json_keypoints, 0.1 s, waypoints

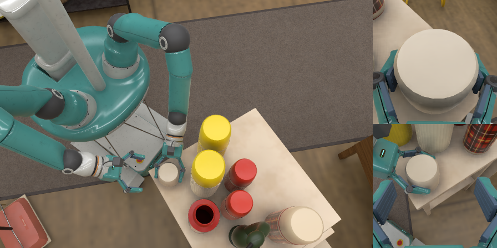R 467 -194 157, 70 45 -55, 57 -82 5, 96. L 523 -141 29, 39 -81 -44, -90 -43 0, 77. Camera 704 -261 1094, -22 29 -93, 81 58 -1
{"right": {"points": [383.3, -247.7, 223.1, 434.6, -146.1, 153.8, 500.3, -241.6, 159.5]}, "left": {"points": [476.8, -43.4, 81.8, 479.5, -161.6, 29.1, 566.9, -119.6, 28.8]}}

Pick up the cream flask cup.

{"right": {"points": [383.3, -247.1, 223.5, 434.6, -145.5, 154.2, 500.2, -240.9, 159.9]}, "left": {"points": [477.5, -42.9, 78.3, 485.3, -159.1, 25.9, 563.6, -121.2, 25.9]}}
